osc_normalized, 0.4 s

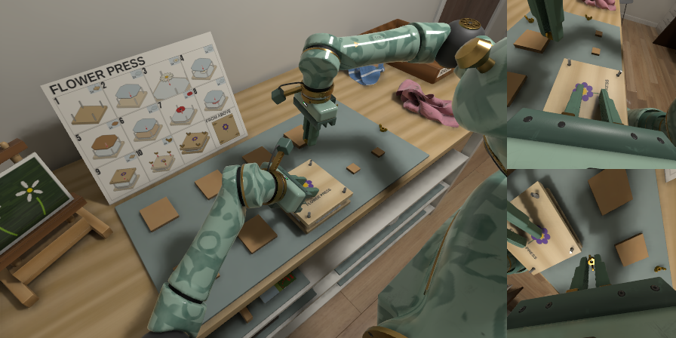R 539 -135 100, 1 0 -100, 96 -28 0, 12. L 454 -41 64, -3 -80 -59, -100 5 -1, 30. Base. Camera 173 319 595, 55 -41 -73, -63 -78 -3

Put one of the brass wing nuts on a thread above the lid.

[-0.217, 0.102, -0.024, 0.002, -0.002, -0.358, 0.99, 0.000, 0.000, 0.000, 0.000, 0.000, 0.000, 0.46, 0.000, 0.000, 0.000]
